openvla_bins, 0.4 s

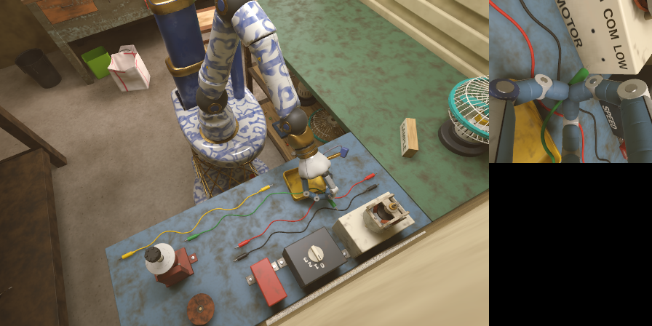R 245 102 764, 45 85 27, -55 50 -67, 0, tips 0 -10 133, 6 3 131, -7 5 133. Base. Camera 775, -7 -50 -86

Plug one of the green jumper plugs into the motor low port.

130 133 126 121 134 131 0 128 128 128 128 128 128 128 128 128 128 128 128
